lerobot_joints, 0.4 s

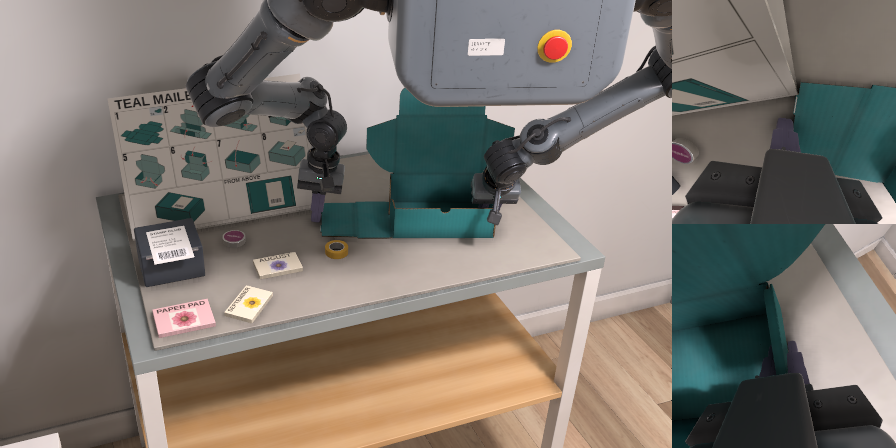R joints 42 32 -109 98 -3 -64 110, 364 -105 34, 51 -1 -86, -3 -100 -1, 13. L joints 25 39 -58 84 -66 -48 106, 374 271 24, 1 11 -99, -10 -99 -12, 0. Torso joints 686. Base. Camera -1185 290 1016, 84 -3 -55, -4 -100 0
{"right_j1.pos": 42.2, "right_j2.pos": 32.2, "right_j3.pos": -108.9, "right_j4.pos": 97.8, "right_j5.pos": -3.1, "right_j6.pos": -64.2, "right_j7.pos": 110.3, "right_grip.pos": 14, "left_j1.pos": 25.5, "left_j2.pos": 39.2, "left_j3.pos": -58.3, "left_j4.pos": 83.9, "left_j5.pos": -66.1, "left_j6.pos": -48.4, "left_j7.pos": 106.1, "left_grip.pos": 0, "t1.pos": 686.3, "forward.pos": 0.0, "left.pos": 0.0, "turn_left.pos": 0.0}

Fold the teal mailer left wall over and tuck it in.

{"right_j1.pos": 43.5, "right_j2.pos": 31.3, "right_j3.pos": -112.7, "right_j4.pos": 97.0, "right_j5.pos": 1.0, "right_j6.pos": -64.5, "right_j7.pos": 109.7, "right_grip.pos": 9, "left_j1.pos": 25.2, "left_j2.pos": 38.3, "left_j3.pos": -58.9, "left_j4.pos": 84.2, "left_j5.pos": -64.8, "left_j6.pos": -49.6, "left_j7.pos": 105.8, "left_grip.pos": 0, "t1.pos": 685.8, "forward.pos": -0.1, "left.pos": 0.1, "turn_left.pos": 0.0}
